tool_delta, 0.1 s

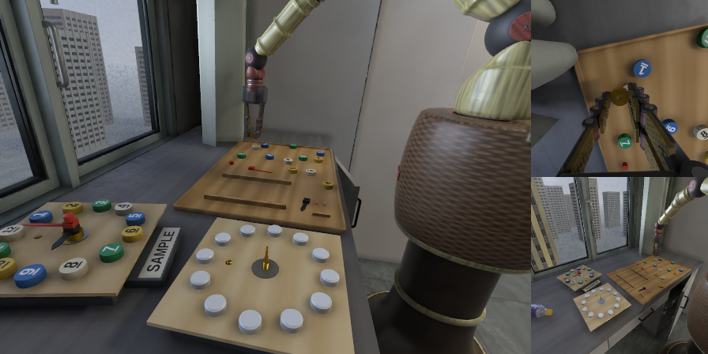R -37 261 1075, -1 100 0, 95 1 -32, 27. Base. Camera 334, 2 39 92, 100 -5 0

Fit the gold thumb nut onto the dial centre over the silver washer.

R445523493499500489473 B500500500
